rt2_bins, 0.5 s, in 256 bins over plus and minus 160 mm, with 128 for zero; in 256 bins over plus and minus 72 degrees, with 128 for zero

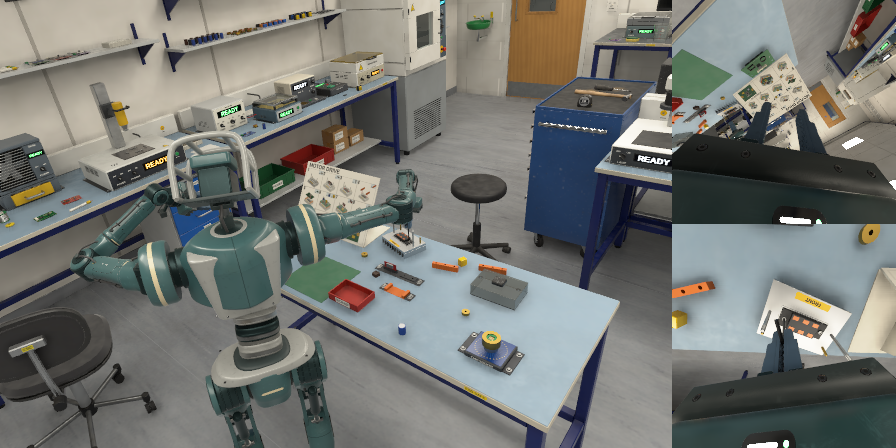R 351 -684 902, 0 0 -100, 71 71 0, 3. L 501 54 1140, 49 -68 -55, 76 3 65, 36. Base. Camera -1157 6 1883, 84 -22 -50, -32 -94 -12

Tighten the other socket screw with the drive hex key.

0 128 128 128 128 128 26 254 128 128 128 128 128 128 172 128 128 128
